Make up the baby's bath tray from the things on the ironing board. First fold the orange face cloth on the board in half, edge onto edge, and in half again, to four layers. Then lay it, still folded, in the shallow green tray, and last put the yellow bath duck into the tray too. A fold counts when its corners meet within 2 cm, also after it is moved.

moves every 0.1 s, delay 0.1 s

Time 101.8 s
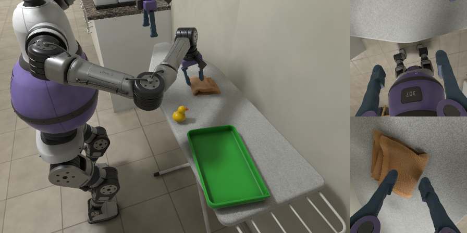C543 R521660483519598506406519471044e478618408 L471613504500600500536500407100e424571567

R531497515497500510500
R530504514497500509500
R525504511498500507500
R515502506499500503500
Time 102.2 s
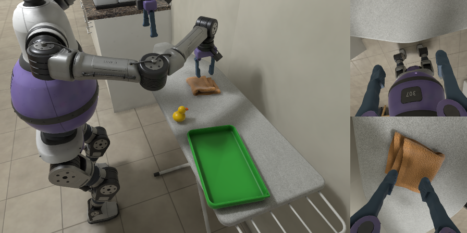C543 R532656488503600501405503470044e480611426 L472613504500600500536500407100e424570567

R505501502499500500500
hold
hold
R502509505500503500506
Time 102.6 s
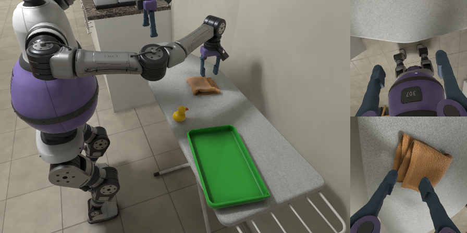C543 R536656490500600500404500470044e480609434 L471613504500600500536500407100e424570567

R503518509500506500500
R503524508500505499500
R503524505500503499500
R501519502
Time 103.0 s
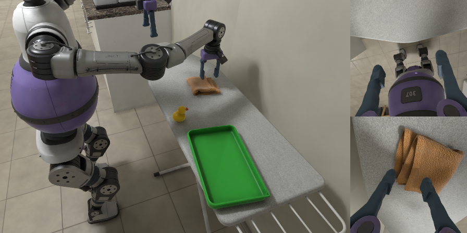C543 R537663493500600500403500476050e479612438 L471613504500600500536500407100e424571567

R500513501
R500507500
hold
hold
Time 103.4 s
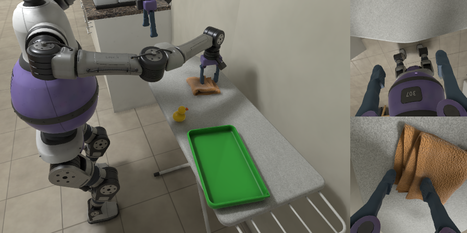C543 R537669493500600500403500477050e478614439 L471613504500600500536500407100e424570567

R491501498501500500460
R482501496501500500460
R486501496500500500460
R494501498500500500460
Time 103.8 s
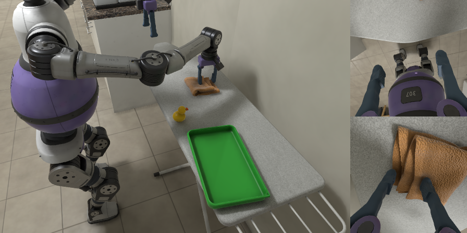C543 R534669493501600501403501477049e479616433 L471613504500600500536500407100e424571567

R499501500500500500490
R501501500500500501494
R501501500500500501494
R500501500500500500490
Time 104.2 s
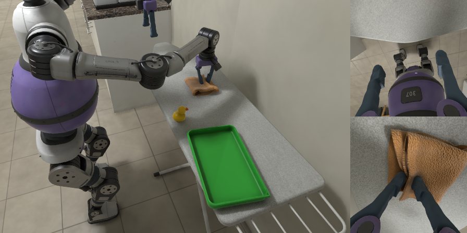C543 R532669492500600500403500477021e479616432 L471613504500600500536500407100e424571567

R500501500500500500492
R500501499500500500495
R500501500500500500495
hold
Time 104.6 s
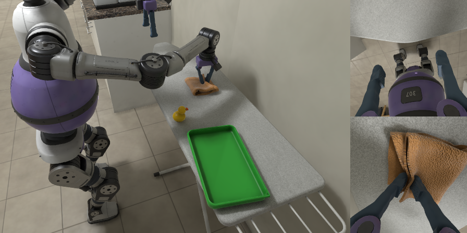C543 R532669492500600501403500477006e479617432 L471613504500600500536500407100e424571567

hold
hold
hold
R498493499
R496486499499501500500
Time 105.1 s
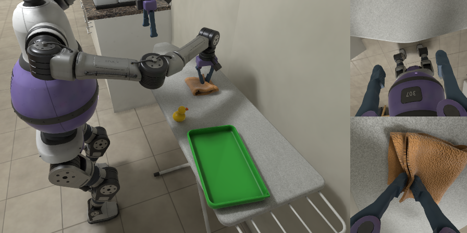C543 R532669492500600501403500477006e479617432 L471613504500600500536500407100e424571567

R496483499
R496484500
R497490500
hold
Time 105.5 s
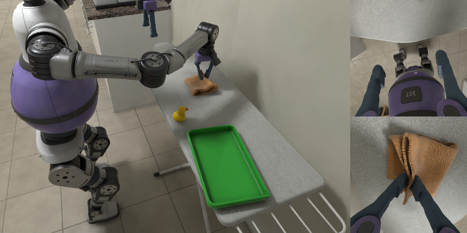C543 R530663492500600500402500478006e480614430 L471613504500600500536500407100e424571567

hold
hold
R507501500
R514502500500499500500
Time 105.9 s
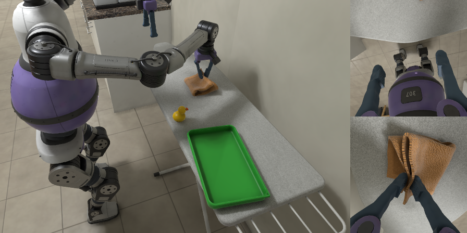C543 R531662492500600500402500478006e480614430 L471613504500600500536500407100e424571567

R516503500
R515504500501500499500
R515506500501500498500
R514507500501500497500
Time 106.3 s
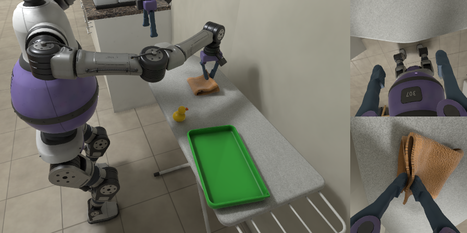C543 R537663492501600501403501477006e479612436 L471613504500600500536500407100e424570567

R508505501
R503502500
hold
hold
R500502500
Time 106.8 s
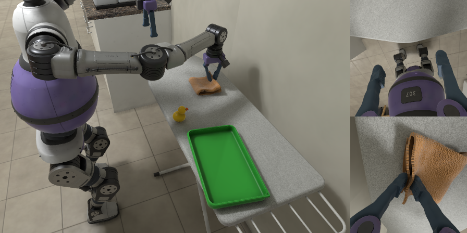C543 R540665492503600501403503477006e479612438 L471613504500600500536500407100e424570567

R500505501501500499500
hold
R500501500500500500500
hold
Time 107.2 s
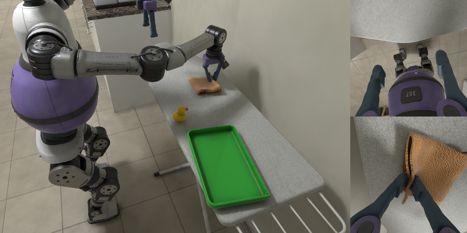C543 R540667492504600502403504477006e479613438 L471613504500600500536500407100e424571567

R500500500
R500500500500500500540
R500500500500500500540
R500500500500500500540
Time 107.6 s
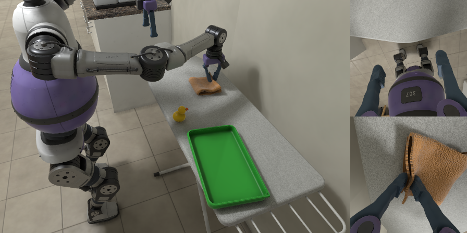C543 R541666492503600502403504477006e479613438 L471613504500600500536500407100e424571567

R500500500500500500535
hold
hold
hold
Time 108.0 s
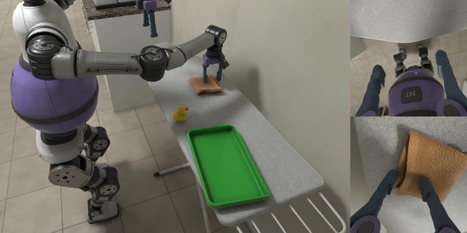C543 R541666492503600502403504477048e479613438 L471613504500600500536500407100e424571567

hold
hold
R502499500501500499500
R504497500501500498500
R505494500
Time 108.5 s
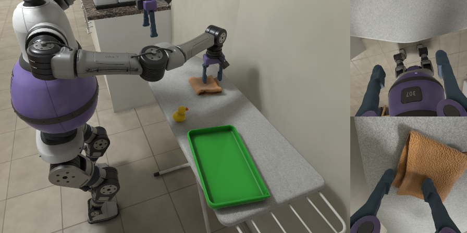C543 R541666492504600502403505477056e479613438 L471613504500600500536500407100e424571567

R504491500500500499500
R500486497500500500500
R496481493499500502500
R491480490498500504500
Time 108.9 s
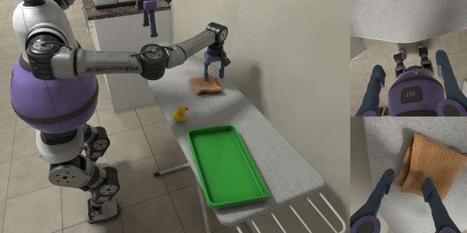C543 R542662492505600503403506477056e479611437 L471613504500600500536500407100e424571567

R488483490498500505500
R492490493
hold
hold
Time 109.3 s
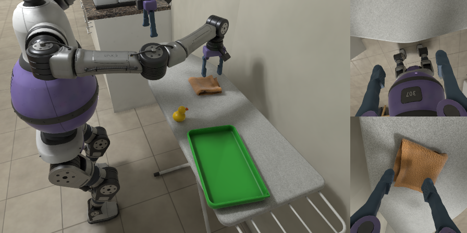C543 R538655488500600501403500477056e480608433 L471613504500600500536500407100e424571567

R500500500
R500501502500500500488
R503504511501500497500
R506508521503500495500
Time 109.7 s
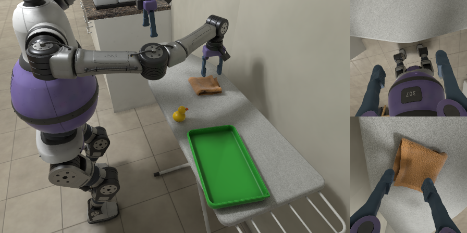C543 R538655489501600501403501477056e480608433 L471613504500600500536500407100e424571567

R507510526504500493500
R508511526504500493500
R508510525503500493500
R507509522503500494500
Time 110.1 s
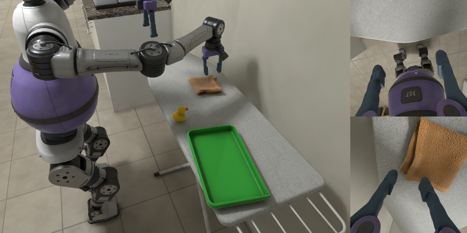C543 R542660500510599506403511477044e479610440 L471613504500600500536500407100e424571567

R504505513
hold
hold
hold
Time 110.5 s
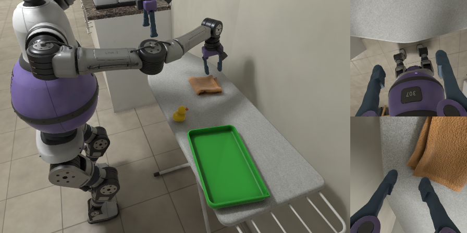C543 R543662504514599508404516478044e477610445 L471613504500600500536500407100e424571567

R497497499504513494483
R493494497508527489500
R491493495510531488500e505514464
R491494497510531489500
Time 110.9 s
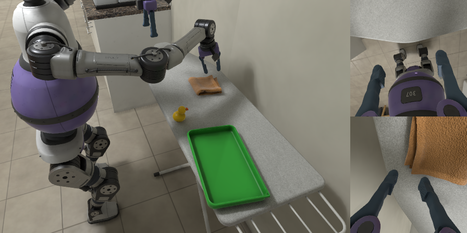C543 R541660503527596510404527505035e479613435 L471613504500600500536500407100e424571567

R493496498509531489500
R495498498507532489500
R497501499501532489500
R498505500494531489500
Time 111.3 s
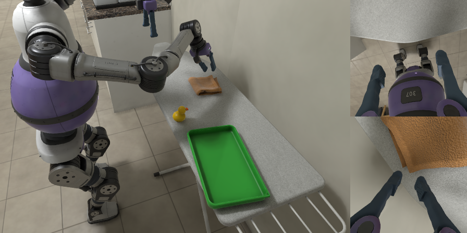C543 R538658502547588503423539551027e479617427 L471613504500600500536500407100e424570567

R500507501491532490500
R501509501490532491500
R500509501491528491500e486493552
R500507502492525491500e481491552
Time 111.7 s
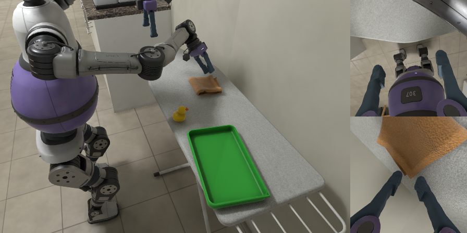C543 R538662503552578467461557572027e476617445 L472613504500600500536500407100e424570567

R501504501494520493500
R499502501497510497500
hold
hold
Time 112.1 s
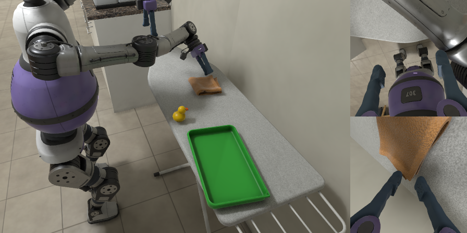C543 R538664503549571449483564575027e469615464 L471613504500600500536500407100e424571567

hold
R503504498
R506508494
R507510493
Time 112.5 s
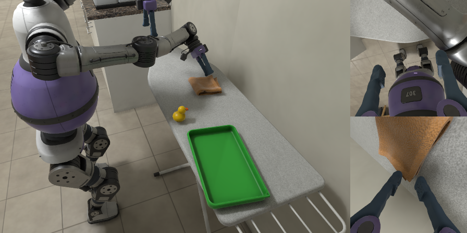C543 R539665502549571450483564575027e469615463 L471613504500600500536500407100e424571567

R506508495
R503504498
hold
hold
